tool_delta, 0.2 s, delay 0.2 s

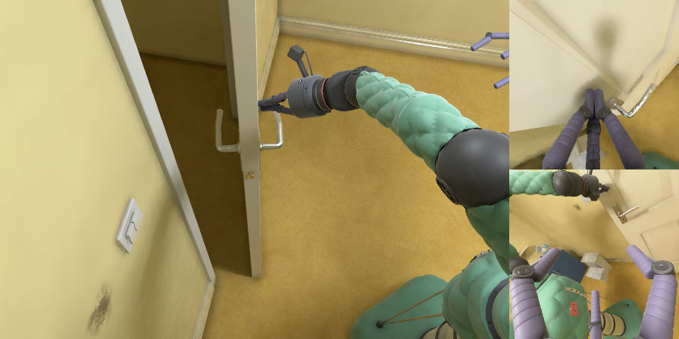R 504 884 702, -87 19 -46, -43 15 89, 102. L 6 903 614, -77 59 26, 41 15 90, 2. Camera 2089, -2 89 45, 100 2 0

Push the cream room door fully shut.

R500500500500500500500 L542463566508510498498
